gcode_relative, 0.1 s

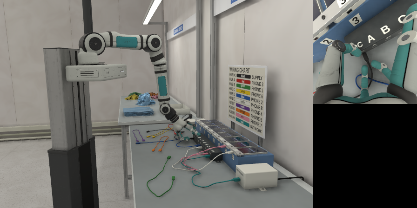R 521 368 881, 61 21 -77, -68 -37 -63, 36, tips 0 -27 134, 113 -37 129, 14 20 132, -16 20 133, -113 -37 129. Base. Camera 770 -1275 1366, -27 95 -16, 96 27 -3

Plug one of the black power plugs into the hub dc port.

G91 G1 X-0.7 Y-0.6 Z6.1 A0.0 B0.0 C0.0 S39.0
